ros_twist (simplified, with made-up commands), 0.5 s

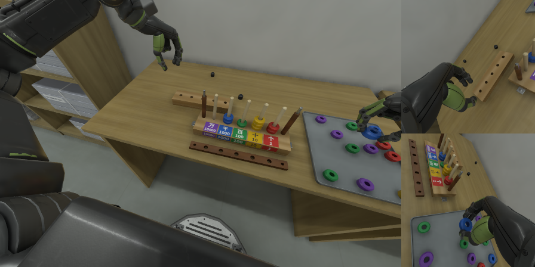R 441 -333 942, 1 1 -100, 66 75 1, 28, tips 15 23 124, 24 65 125, 6 68 125, -10 41 58, -21 40 53. L 516 252 1002, 2 -1 -100, -91 42 -3, 32, tips 15 -23 124, 24 -70 125, 6 -71 126, -10 -40 66, -21 -40 59. Base. Camera 94 21 1224, 60 18 -78, 29 -96 0

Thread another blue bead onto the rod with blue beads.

right_twist: {linear: {x: 0.021, y: 0.210, z: 0.085}, angular: {x: 0.01, y: 0.00, z: -0.07}}
right_gripper: {position: 0.013}
right_thumb: {thumb_x: 0.000, thumb_y: 0.002, thumb_z: 0.000}
right_index: {index_x: 0.000, index_y: 0.000, index_z: 0.000}
right_middle: {middle_x: 0.000, middle_y: 0.000, middle_z: 0.000}
right_ring: {ring_x: -0.002, ring_y: 0.003, ring_z: -0.003}
right_little: {little_x: -0.001, little_y: 0.002, little_z: -0.003}
left_twist: {linear: {x: 0.001, y: 0.001, z: -0.001}, angular: {x: 0.00, y: 0.00, z: 0.00}}
left_gripper: {position: 0.032}
left_thumb: {thumb_x: 0.000, thumb_y: 0.000, thumb_z: 0.000}
left_index: {index_x: 0.000, index_y: 0.000, index_z: 0.000}
left_middle: {middle_x: 0.000, middle_y: 0.000, middle_z: 0.000}
left_ring: {ring_x: 0.000, ring_y: 0.000, ring_z: 0.000}
left_little: {little_x: 0.000, little_y: 0.000, little_z: 0.000}
cmd_vel: {linear: {x: 0.000, y: 0.000}, angular: {z: 0.000}}
